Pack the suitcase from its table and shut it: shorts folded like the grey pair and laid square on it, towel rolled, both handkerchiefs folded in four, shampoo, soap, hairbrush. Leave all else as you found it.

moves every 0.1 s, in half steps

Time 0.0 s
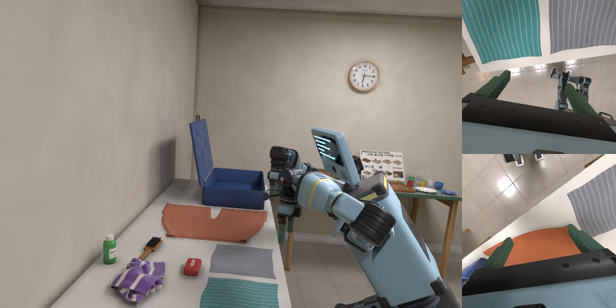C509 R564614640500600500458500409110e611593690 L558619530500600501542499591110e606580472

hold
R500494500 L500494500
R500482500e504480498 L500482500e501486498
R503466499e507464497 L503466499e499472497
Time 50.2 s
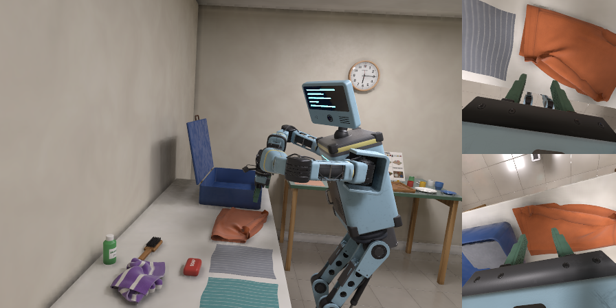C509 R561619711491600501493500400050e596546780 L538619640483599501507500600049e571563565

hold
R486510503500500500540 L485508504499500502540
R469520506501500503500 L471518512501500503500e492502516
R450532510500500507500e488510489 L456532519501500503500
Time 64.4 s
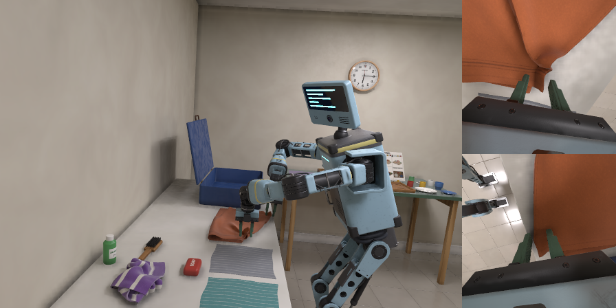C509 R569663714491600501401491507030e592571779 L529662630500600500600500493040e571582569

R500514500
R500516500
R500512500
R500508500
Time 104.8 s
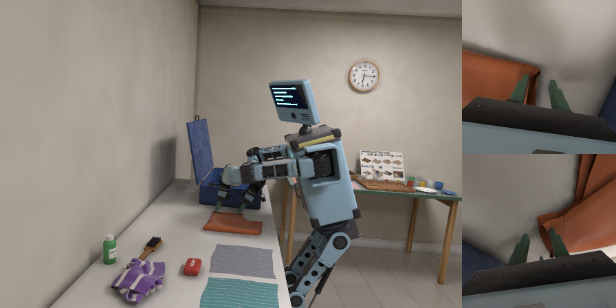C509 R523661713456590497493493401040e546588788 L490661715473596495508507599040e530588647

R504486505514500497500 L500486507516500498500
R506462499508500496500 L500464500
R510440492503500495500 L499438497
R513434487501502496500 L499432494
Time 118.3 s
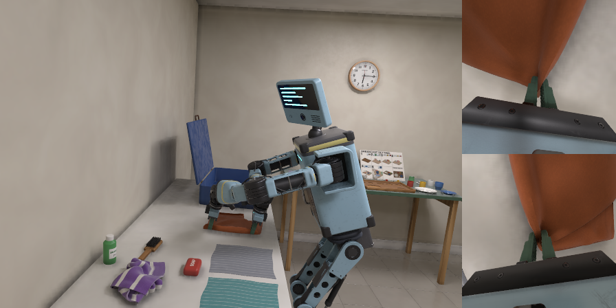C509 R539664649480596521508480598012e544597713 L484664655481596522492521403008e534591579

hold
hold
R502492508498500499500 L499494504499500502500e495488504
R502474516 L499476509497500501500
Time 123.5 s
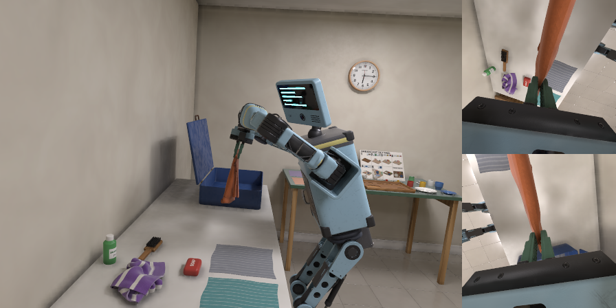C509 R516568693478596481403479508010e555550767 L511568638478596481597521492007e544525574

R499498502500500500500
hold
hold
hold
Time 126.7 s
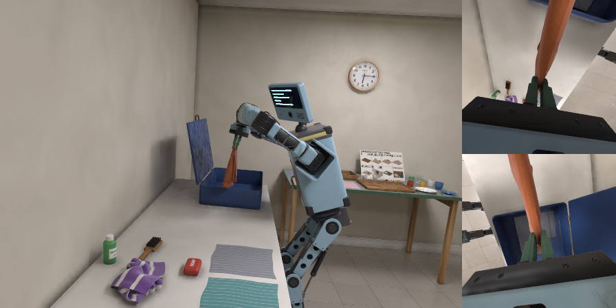C509 R514568770478596480403479508010e554550845 L510568716478596482597521492007e542525651

B504463499
B503464499
B503465500
B503466500
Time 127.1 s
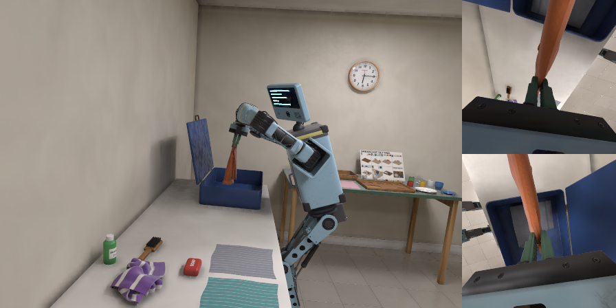C509 R514568787478596480403479508010e554550861 L510568732478596482597521492007e542525668

B503467500
B503470500
B503472500
B503474500
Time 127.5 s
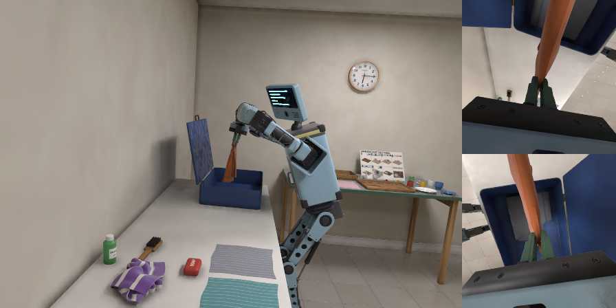C509 R514568801478596480403479508010e553550875 L509568746478596482597521492007e541525682

B503475500
B502477500
B502480500
B502483500
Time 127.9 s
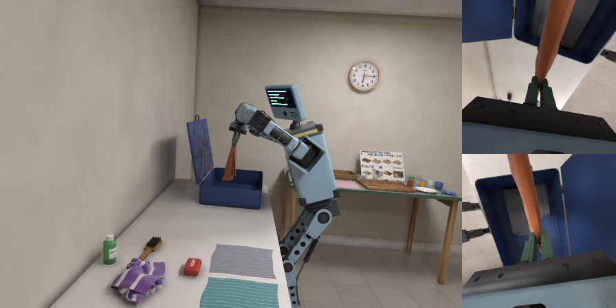C509 R514568811478596480403479508010e553550885 L509568757478596481597521492007e541525692

B501485500
B501488500
B501490500
B501492500
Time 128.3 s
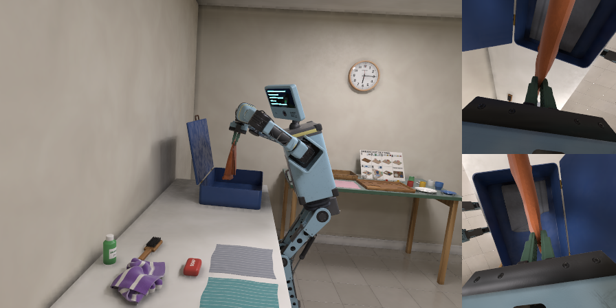C509 R514568816478596480403479508010e553550891 L509568762478596482597521492007e541525697

B500495500
hold
hold
hold
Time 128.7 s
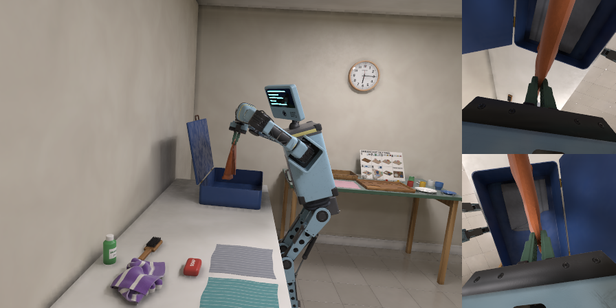C509 R514568817478596480403479508010e553550892 L509568763478596482597521492007e541525699

hold
hold
hold
hold
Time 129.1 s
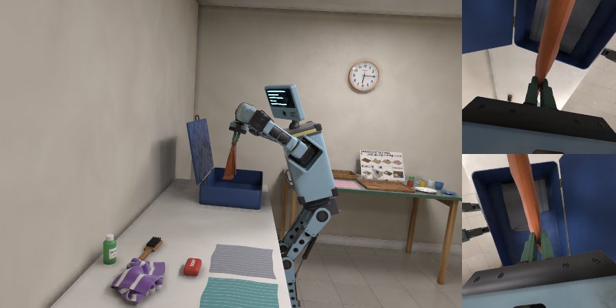C509 R514568817478596480403479508010e553550892 L509568763478596482597521492007e541525699

hold
R500500500500500500500 L500500500500500500500
hold
hold
hold
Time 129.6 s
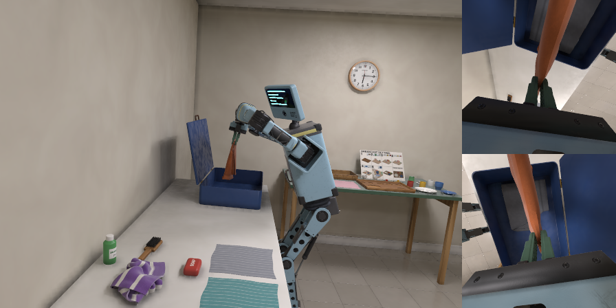C509 R513569817478596480402479507010e553550892 L509568763478596482597521492007e541525698

R493502503 L490504501
R485508504500502500500 L480508501
R476516508 L469516506498502499500
R469520510502504501500 L462520506
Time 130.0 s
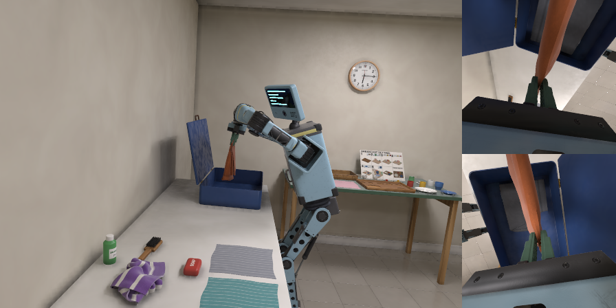C509 R510570818478595480403479508010e553552892 L506570764478596482598521492007e540527700

R466524511 L459524507499502502500
R467524509501504498500 L461526505499502502500
R468526508 L462528503500502500500
R470528509502504501500 L463528504500502500500
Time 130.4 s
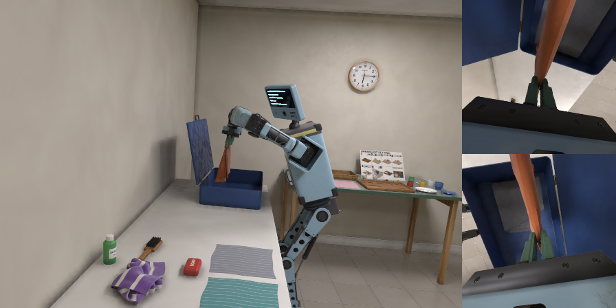C509 R504575819478596481403480510010e551554891 L498575765478596482597521490007e537531703

R473528508 L466528504
R474528509500504500500 L469530503499504502500e493510510
R476530508500504500500 L470532502
R477530506 L473530501
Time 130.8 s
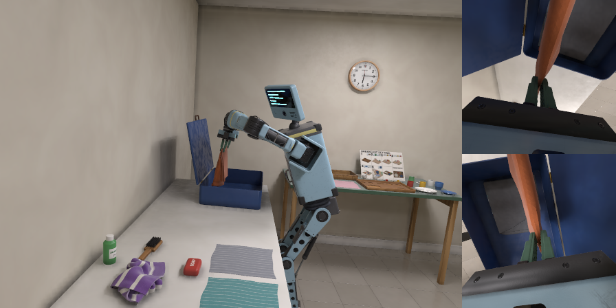C509 R497582821478596481403479511010e550558890 L491582767477596483597521488007e535534705

R478532504 L475532498
R479536505 L477536499
R481536507 L478538500
R482538505 L479538498
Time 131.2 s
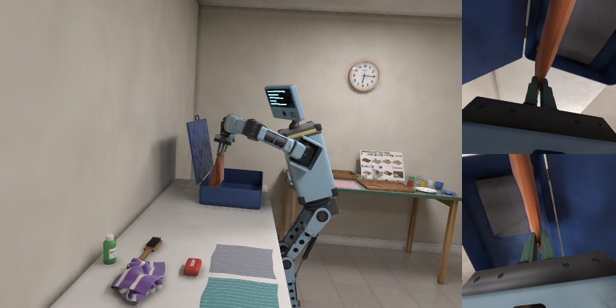C509 R493589821477596481403479511010e550562890 L486589767477596483597521488007e533538707

R483540503 L479538498
R485540504 L482542498
R485542504 L483544496
R487542506 L485544497
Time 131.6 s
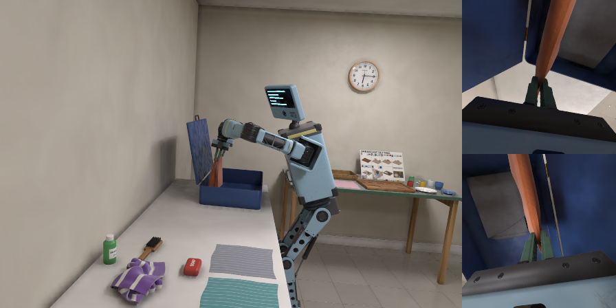C509 R489598821477596481403479511010e549566889 L482598768477596483597521488007e531543708

R489536505 L488536497497500501500e496512507
R494526506 L492526497
R498514503 L497512498
R501504503503502499500 L498506496
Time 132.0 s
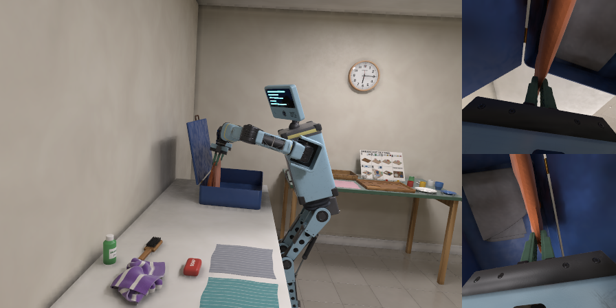C509 R487604822477596481403479512010e549569889 L481604768477596482597521488007e530546709

R501500503
hold
R499500504500502500500 L499500497
hold
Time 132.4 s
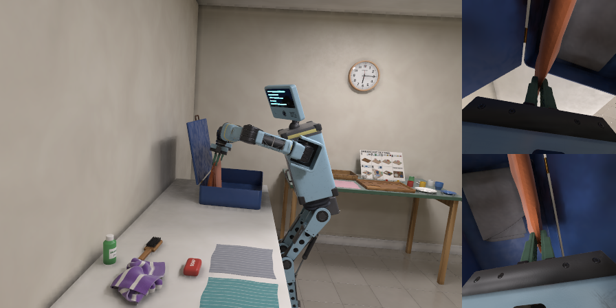C509 R487604821477596482403479512010e549569889 L481604768477596482597521488007e530546709

hold
R505504503 L502504497
R509510501 L506512494
R514520500 L513522494
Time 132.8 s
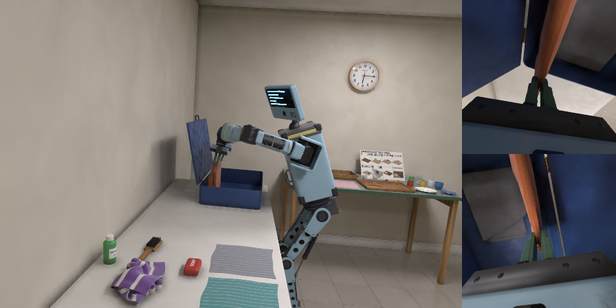C509 R488605821477596481403479512010e549570889 L481605768477596482597521488007e530546709

R521528502 L519528493
R524532500 L522530493
R524530500 L522530493
R524530500 L522532493
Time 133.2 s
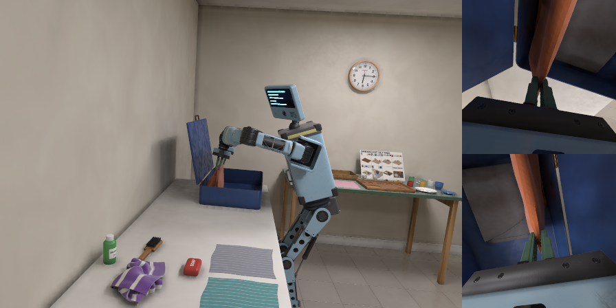C509 R492611821477596481403479512010e551573892 L485610767477596483597521488007e530549706

R524532500 L524532492
R526530501 L524532492
R526530501 L523532494e501506491
R527530499502502501500 L523530494
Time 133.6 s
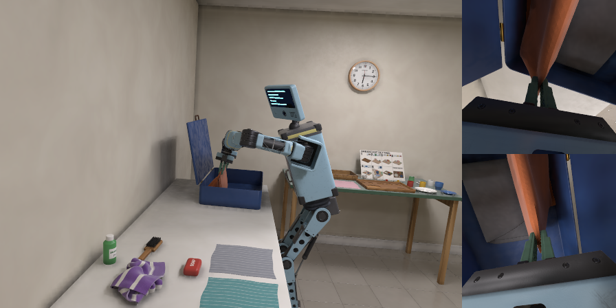C509 R498618820477596481403479512010e553576894 L491618766477596483597521488007e530551704

R527530499 L526530493
R527530499 L526532493
R526528501 L526530493499500502500
R529530500 L526530493
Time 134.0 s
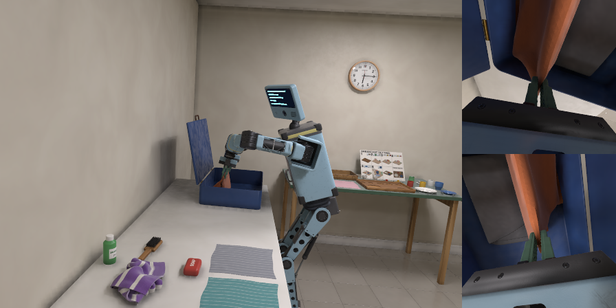C509 R503624819476595482403478512010e555579896 L497624765476596483597522488007e530553702

R529532500502500501500 L526532493
R527528499e509506511 L525530495
R527528499 L525530495
R529528500 L526530493499500502500
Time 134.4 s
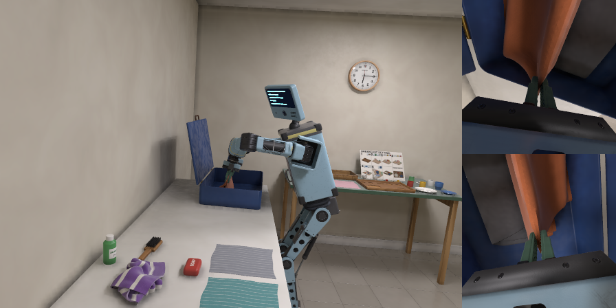C509 R509631819476595482403478512010e557582898 L503631765476596483597522488007e529556701

R529530500 L526530493
R527530499 L526530493e499508502
R527530499500502500500 L526530493
R529530500 L525530495
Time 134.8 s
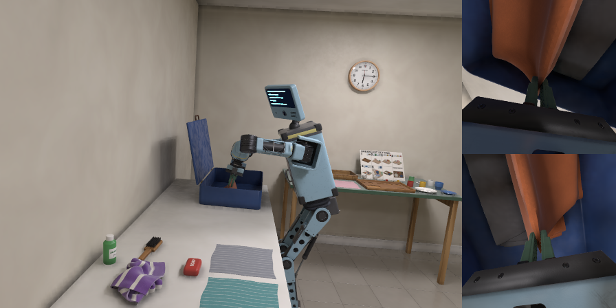C509 R515637818476595482403478512010e559585899 L508637764475595483597523488007e529558701

R529530500 L526532493
R529528500502500501500 L526530493
R529528500 L528530495499500502500
R527530499 L528530495
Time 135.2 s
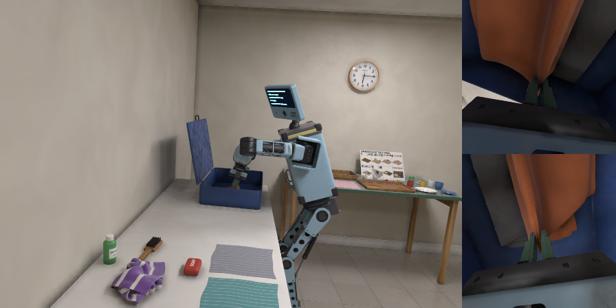C509 R521643817475595482403477512010e561589900 L514643763475595483596523488007e529562701

R527530499 L528530495
R529530500 L526530493
R529528500 L525530495
R530530498500502500500 L528530495
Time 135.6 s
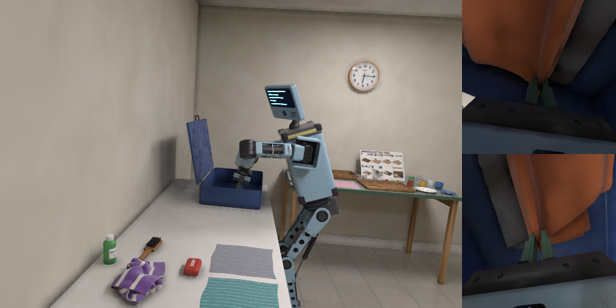C509 R527649817475595482403477512010e563593900 L520649763475595483596524488007e529566701

R530530498 L528530495
R529530500502502501500 L528530495499500502500
R529528500 L528530495e498516511
R526526501 L522526496
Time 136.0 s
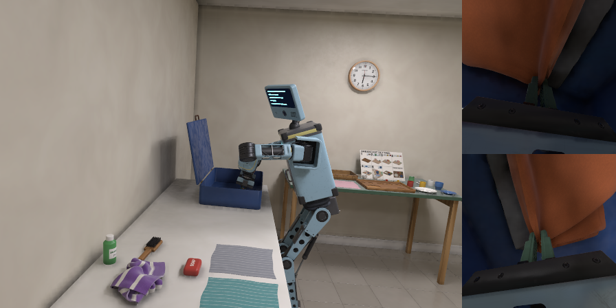C509 R532655816474595482404476512010e565597900 L526656762474595483596525488007e528570702

R521520502 L518520495
R513514502e502500501 L513516494
hold
hold
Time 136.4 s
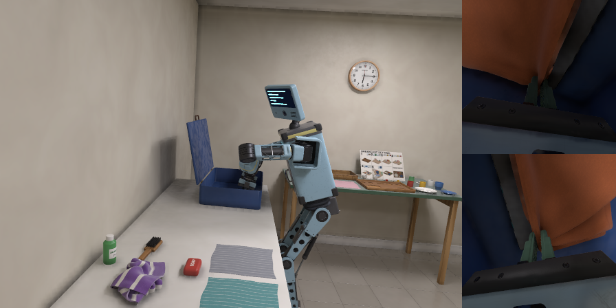C509 R534657815473595482404475512010e566597901 L528657762473595484596526488007e528571703

R507508504
hold
hold
hold
hold
hold
R505506503
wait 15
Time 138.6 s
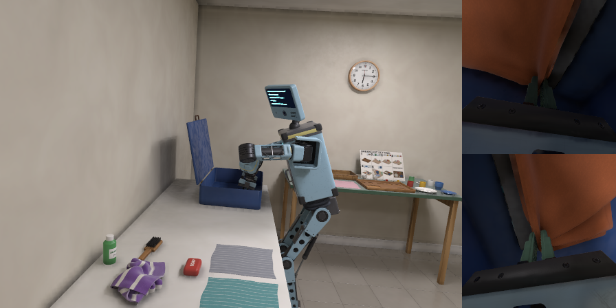C509 R535657815473595482404475512010e566598901 L528657762473595484596525488007e528571703

R509504504 L508506496
R515502503 L513504494
R518502502 L516504494
R519500501 L516502494497500498500
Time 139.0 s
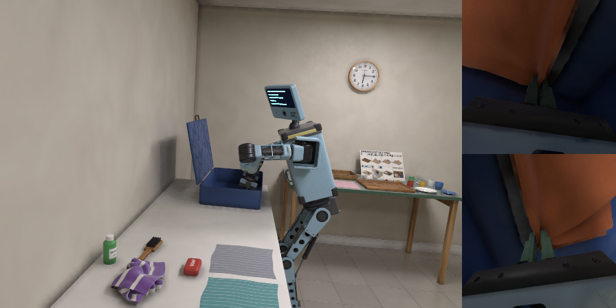C509 R537657815473595482404475512010e566598901 L530657762473595484596525488007e528571703

R519500501 L516500494
R516500501 L515500496
R509500501 L511502495
hold
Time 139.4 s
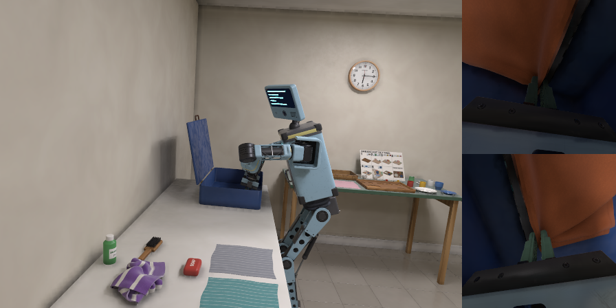C509 R539656815474595482404476512010e566598901 L532656761473595483596525488007e528571703

hold
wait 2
R504500501499500497530 L504504498498500496533
R506496502 L505502496499500494500
R504494501499500494500 L506500499499500494500
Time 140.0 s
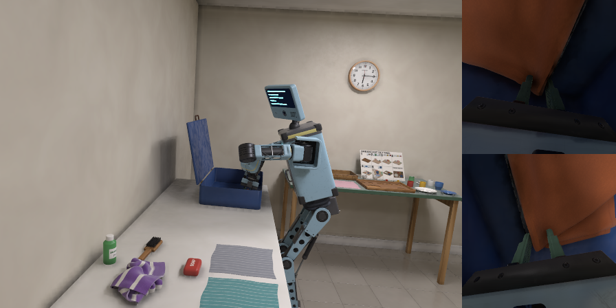C509 R540656816475595482403477512038e566598901 L533656761475595482597523488034e528571702

R504494498 L504496501499502494500
R504498498499500497500
R503500499
hold
hold
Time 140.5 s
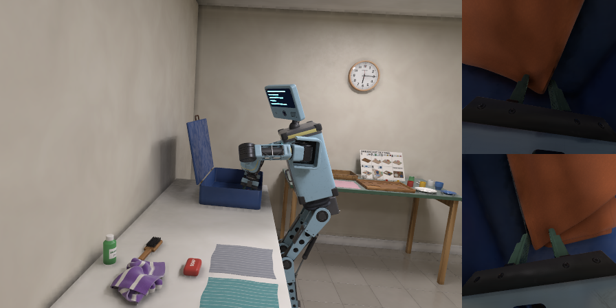C509 R540655815477596482403479512040e566597901 L533655761477596482597521487040e528570702

R504486501499502497500 L504486501499500497500
R510468499499502494500 L511468502500500493500
R512450501499500490500 L513450502499500490500
R509438501498500489500 L511438502498500489500
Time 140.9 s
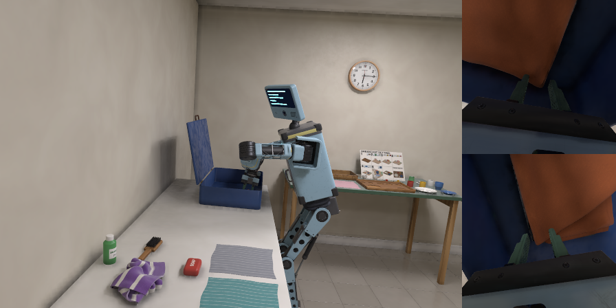C509 R542649815481596481402483513040e565594902 L535649761481597482598517488040e529567701

R503430502499500490500 L503432502498500492500e503454492
R495432504500500493500e486456503 L495432504500500493500e506452492
R488430504500500493500 L488430504500500493500
R481430504498500492500 L481430504500500493500
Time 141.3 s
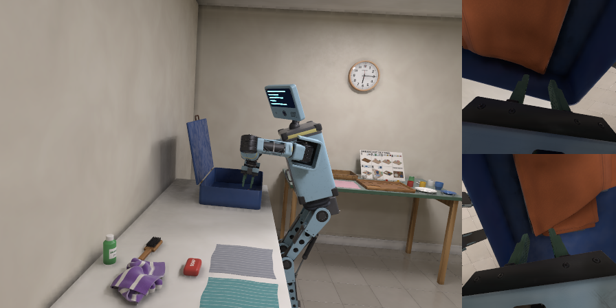C509 R541633816486597481401489513040e562585903 L534633762487597481599511487040e530557699

R478434504498500492500 L478434504498500492500
R475432505499500494500 L475432505497500493500
R474436502501500496500 L476436503499500494500
R474438499502500494500 L474438502502500494500
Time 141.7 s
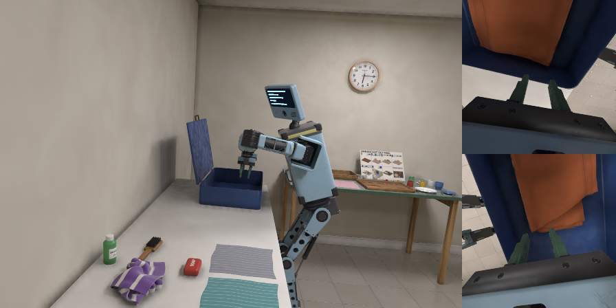C509 R536619817491598480401494513040e560578902 L529619763492598480599506487040e531550697

R471438497502500494500 L471438497503500495500
R470440494503500495500 L470440492504500498500e512474486
R466440489505500496500e473460472 L467440488504500498500e514472483
R464442485505500496500 L466442487505500496500e513478480
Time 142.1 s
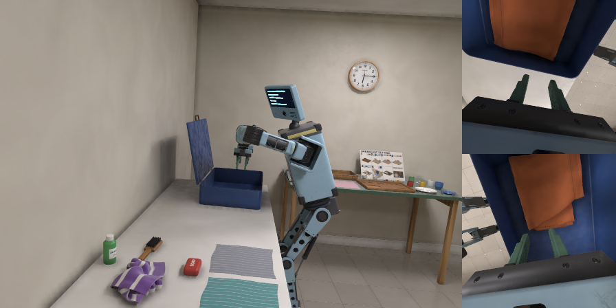C509 R529605816495598483401497513040e555570897 L522605761495598483599503487040e534544694

R462442482505500496500 L462444482505500496500e512484482
R461448479 L460448478503500495500e511486483
R466458482502500497500 L466458482502500497500
R475472488 L475470488501500498500
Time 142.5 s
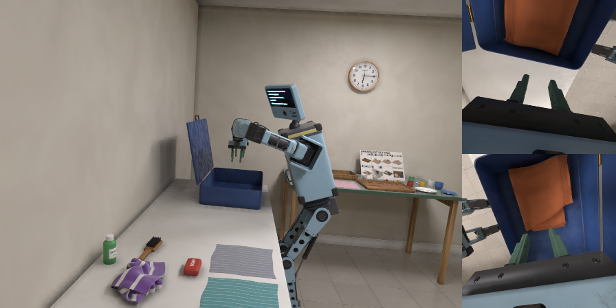C509 R521594812498599485401500513040e549563889 L514594757498599486599500487040e536541690

R487484494 L487484494
R497496498502500501500
R500500500 L500500500500500500500
hold
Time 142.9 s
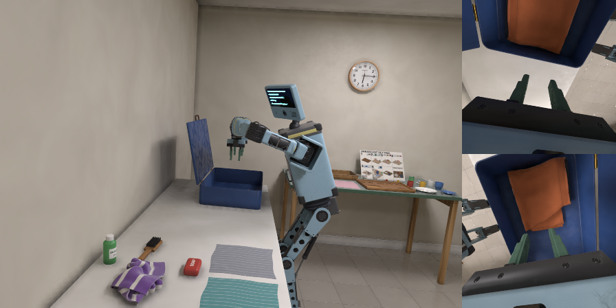C509 R520592811498599486401500512040e548561887 L513592756498599486599500487040e537541690

hold
B500501500
B500502500
B500504500
B501506500
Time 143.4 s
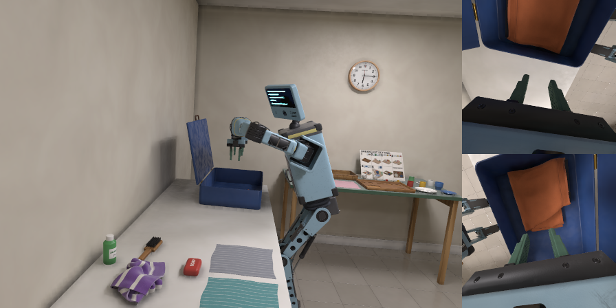C509 R520592810498599486401500512040e548561886 L513592756498599486599500487040e537541689

B501508500
B501509500
B500511500
B500512500
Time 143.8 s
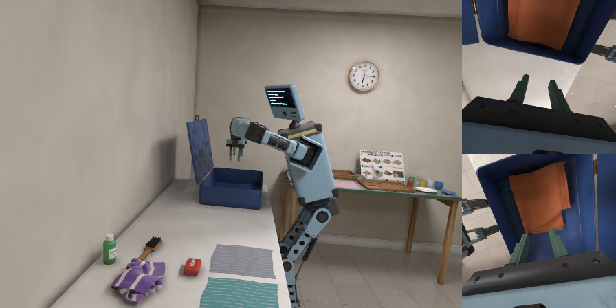C509 R519592806498599486401500512040e547561882 L512592752498599486599500487040e536541685

B501514500
B501516500
B501517500
B502518500
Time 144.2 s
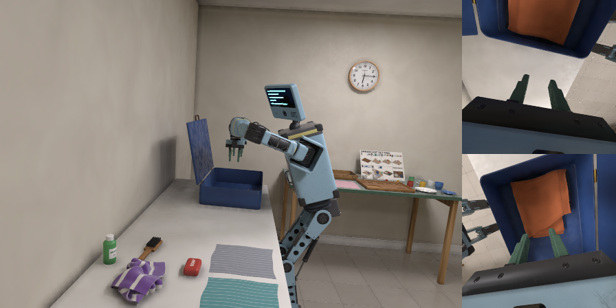C509 R518592801498599486401500512040e547561875 L511592746498599486599500487040e535541678

B502520500
B501522500
B501523500
B502524500
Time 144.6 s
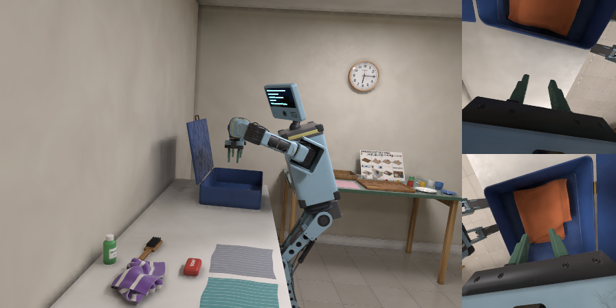C509 R517592790498599486401500512040e545561866 L510592736498599486599500487040e534541669

B502525500
B502527500
B502528500
B502530500
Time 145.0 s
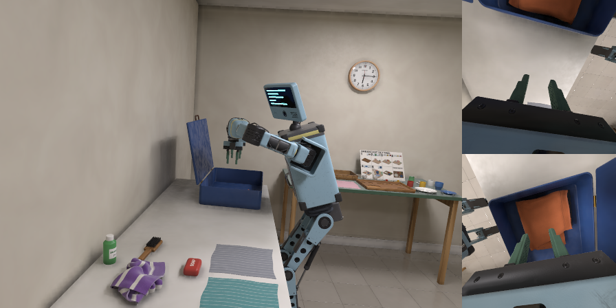C509 R515592779498599486401500512040e543561854 L508592724498599486599500487040e532541657

B502531500
B502532500
B502532500
B502533500
